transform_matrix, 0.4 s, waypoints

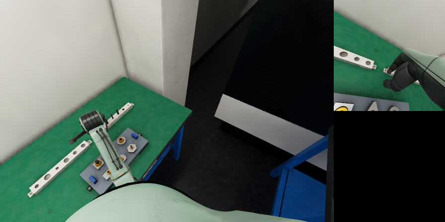R 639 141 105, -3 0 -100, 96 26 -3, 11, tips 19 35 149, 21 78 150, 8 52 88, -13 48 79. Base. Camera 100 -31 819, 58 -26 -77, -41 -91 0
matrix: -0.263 0.964 -0.026 0.639 0.965 0.263 -0.001 0.141 0.006 -0.026 -1.000 0.105; gripper: 0.011; thumb: 0.019 0.035 0.149; index: 0.021 0.078 0.150; middle: 0.008 0.052 0.088; ring: -0.013 0.048 0.079
base: 0.000 0.000 0.000

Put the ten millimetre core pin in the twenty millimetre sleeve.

matrix: -0.197 0.980 0.002 0.729 0.980 0.197 0.002 0.122 0.001 0.002 -1.000 0.091; gripper: 0.012; thumb: 0.020 0.034 0.149; middle: 0.008 0.053 0.090
